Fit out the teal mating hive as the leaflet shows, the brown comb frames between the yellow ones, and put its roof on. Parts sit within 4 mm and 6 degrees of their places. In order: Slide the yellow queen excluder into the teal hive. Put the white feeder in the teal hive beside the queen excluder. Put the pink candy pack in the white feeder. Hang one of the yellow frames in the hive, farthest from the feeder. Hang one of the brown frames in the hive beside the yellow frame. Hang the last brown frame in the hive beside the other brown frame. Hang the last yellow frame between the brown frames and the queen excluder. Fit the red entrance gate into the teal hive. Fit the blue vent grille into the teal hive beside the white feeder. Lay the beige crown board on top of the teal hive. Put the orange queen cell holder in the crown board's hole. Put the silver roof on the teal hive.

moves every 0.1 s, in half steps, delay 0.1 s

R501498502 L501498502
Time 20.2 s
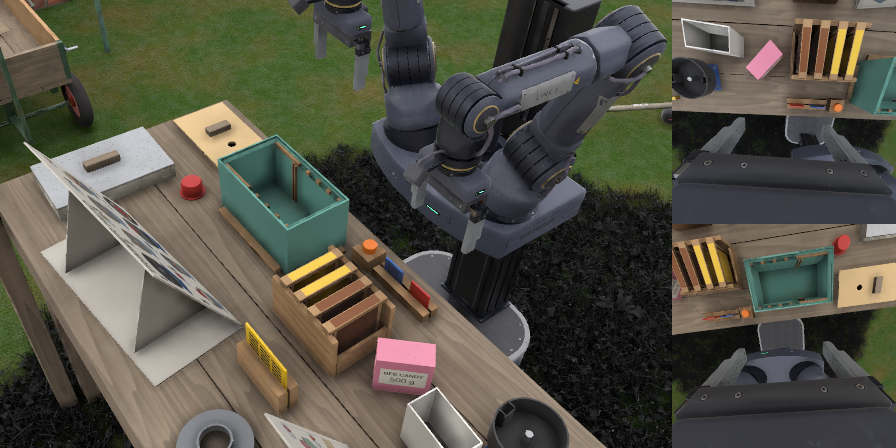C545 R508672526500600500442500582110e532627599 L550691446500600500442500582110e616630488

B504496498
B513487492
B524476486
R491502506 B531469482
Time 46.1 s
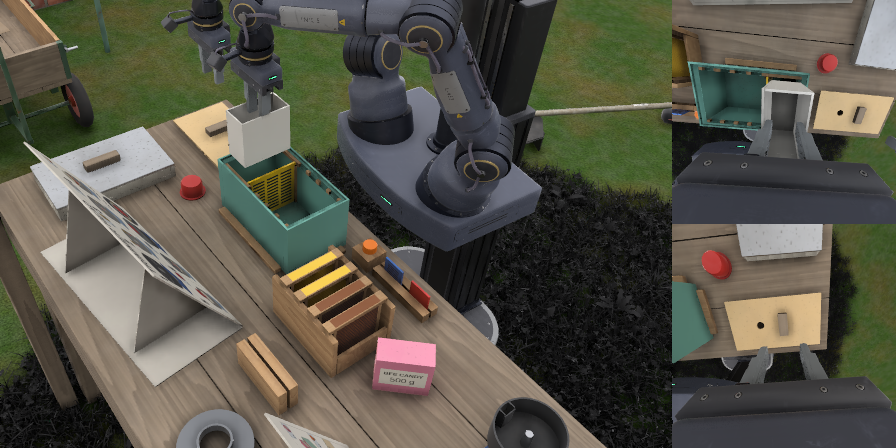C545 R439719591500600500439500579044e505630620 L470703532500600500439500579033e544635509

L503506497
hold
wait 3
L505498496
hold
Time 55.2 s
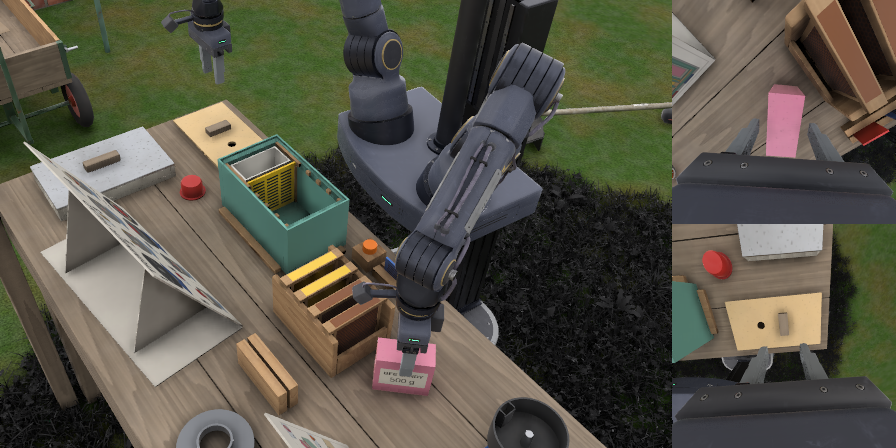C545 R439719591500600500439500579044e505630620 L539740419500600500511500599064e577639474

hold
L502498501
L502496501
L502484501498500501494
L502464501
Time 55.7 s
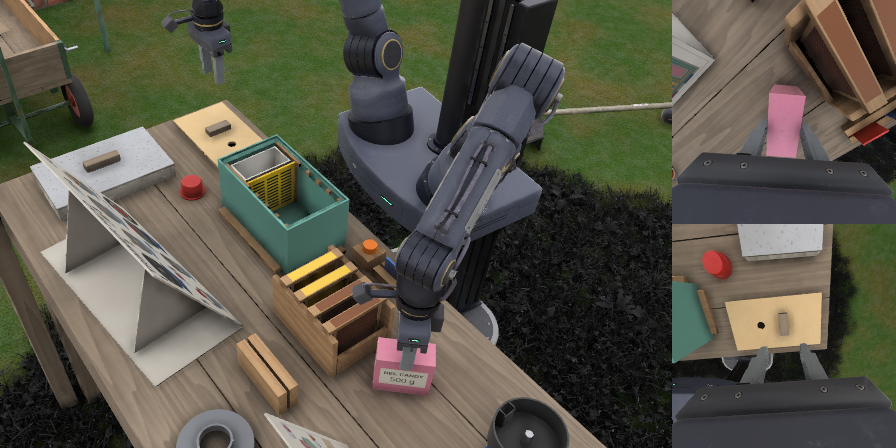C545 R439719591500600500439500579044e505630620 L540740419500600500511500599046e577639474

L501432502
L499402502500500500500
L497390505
L493394512500498500500
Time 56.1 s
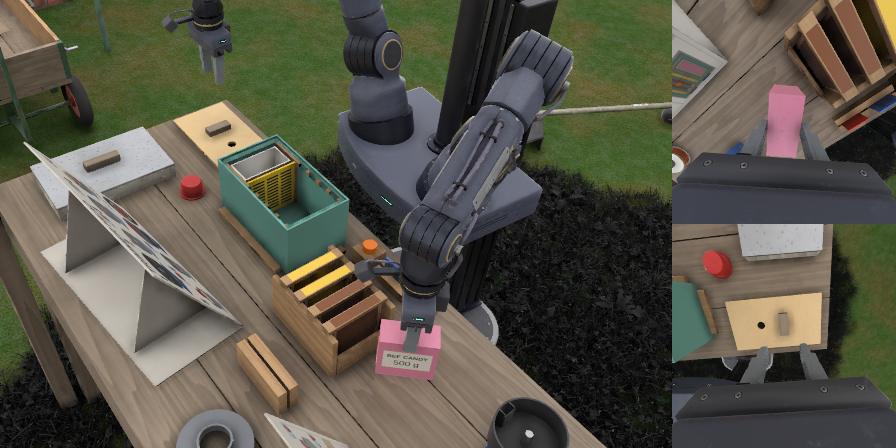C545 R439719591500600500439500579044e505630620 L540724419500600500511500599046e581636478

L480414534500494500500
L466438557500490500500
L453460579500486500500
L448476591500482500500
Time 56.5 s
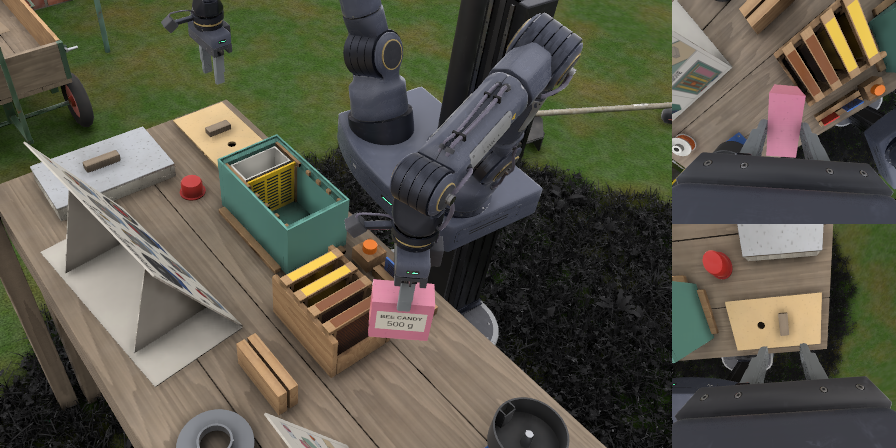C545 R439719591500600500439500579044e505630620 L534708428500600500505500600046e584633484

L443482596501482502500
L443482596501482502500
L443484596500482500500
L445484596500480500500
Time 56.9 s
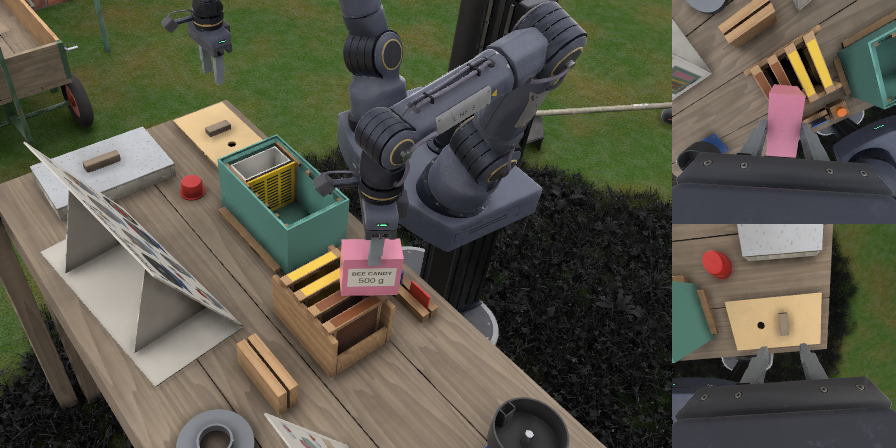C545 R439719591500600500439500579044e505630620 L522705448500600500492500600046e586631489

L443484596500480500500
L443484596500482500500
L444484592500482500500
L443482596501482502500
